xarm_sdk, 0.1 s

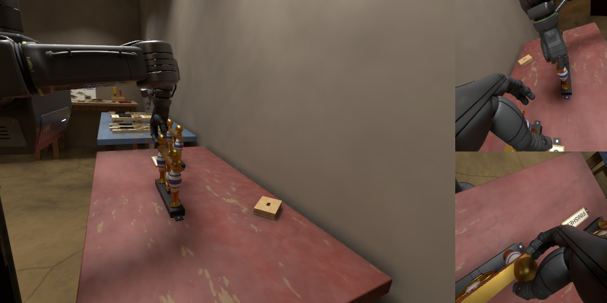R 386 180 193, 22 -48 -85, -36 77 -53, 43, tips 12 11 105, 20 67 105, 5 68 106, -8 34 55, -18 33 50. L 370 424 277, -22 -19 -96, -64 77 0, 58, tips 12 -4 104, 20 -74 105, 5 -74 105, -8 -34 56, -18 -33 50. Camera 336 -674 386, 33 91 -27, 94 -32 7
right.set_servo_cartesian([385.6, 180.0, 193.3, -148.3, -0.3, -155.3])
right.set_gripper_position(455)
right.move_thumb(12.4, 11.5, 104.6)
right.move_index(20.1, 67.0, 105.5)
right.move_middle(5.2, 67.5, 105.7)
right.move_ring(-8.2, 34.1, 55.1)
right.move_little(-17.7, 33.1, 50.1)
left.set_servo_cartesian([369.8, 423.5, 277.0, -179.8, -16.8, -140.3])
left.set_gripper_position(610)
left.move_thumb(12.4, -3.9, 104.1)
left.move_index(19.5, -74.3, 105.5)
left.move_middle(4.9, -74.5, 105.0)
left.move_ring(-8.3, -33.7, 55.5)
left.move_little(-17.9, -33.0, 50.3)

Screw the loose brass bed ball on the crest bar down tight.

right.set_servo_cartesian([384.5, 178.2, 193.6, -148.3, -0.4, -121.0])
right.set_gripper_position(456)
right.move_thumb(12.2, 11.6, 104.6)
right.move_index(20.1, 67.6, 105.4)
right.move_middle(5.2, 67.7, 105.7)
right.move_ring(-8.2, 34.1, 54.8)
right.move_little(-17.4, 33.1, 49.6)
left.set_servo_cartesian([369.9, 423.6, 277.0, -179.8, -16.8, -140.3])
left.set_gripper_position(614)
left.move_thumb(12.6, -3.9, 104.1)
left.move_index(19.5, -74.1, 105.5)
left.move_middle(4.3, -74.0, 105.2)
left.move_ring(-8.4, -33.8, 54.8)
left.move_little(-17.5, -32.2, 50.4)
